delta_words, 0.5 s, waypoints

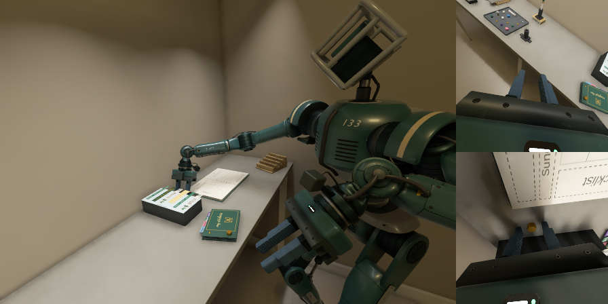R -242 495 866, -14 92 -37, 93 0 -36, 40. L 53 278 278, -80 60 -7, -9 -1 100, 30. Base. Camera 510, -2 31 95, 100 5 0

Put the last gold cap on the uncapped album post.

R right 0 close 40 B500500500
